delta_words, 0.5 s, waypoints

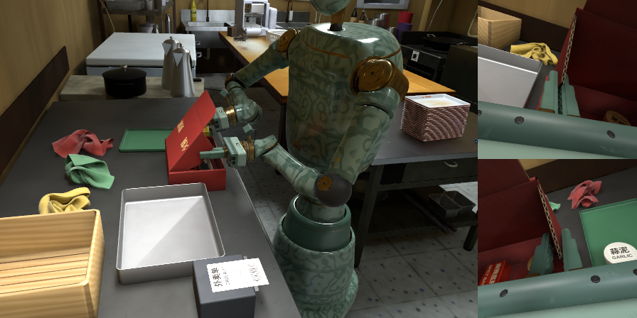R -143 505 1234, -96 19 -19, -19 4 98, 14. L -87 511 1013, -96 0 -27, -27 -5 96, 2. Base. Camera 637, 2 46 89, 100 -4 0

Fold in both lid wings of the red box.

R right 11 down 8 away 3 ccw 2 tipleft 2 open 5 L right 2 down 5 away 1 tipleft 1 close 2 B500500500
